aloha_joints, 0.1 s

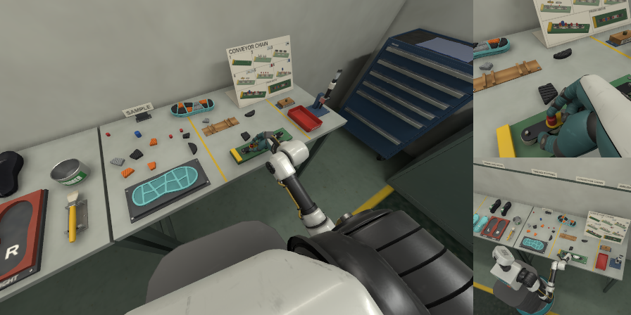R joints -6 22 125 18 -58 60, 466 -254 62, 39 54 -75, 84 -54 5, 13, tips 15 27 124, 17 66 125, 7 44 74, -10 40 66, -21 39 59. Torso joints 332. Base. Camera 78 -27 602, 54 -21 -82, -35 -94 1
[-0.113, 0.392, 2.174, 0.320, -1.009, 1.052, 0.14, 0.015, 0.027, 0.124, 0.017, 0.066, 0.125, 0.007, 0.044, 0.074, -0.010, 0.040, 0.066, -0.021, 0.039, 0.059, 0.332, 0.000, 0.000, 0.000]

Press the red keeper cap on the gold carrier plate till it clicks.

[-0.113, 0.384, 2.151, 0.335, -1.028, 1.042, 0.13, 0.015, 0.027, 0.124, 0.012, 0.066, 0.125, 0.007, 0.044, 0.075, -0.010, 0.040, 0.065, -0.021, 0.039, 0.058, 0.331, 0.000, 0.000, 0.000]
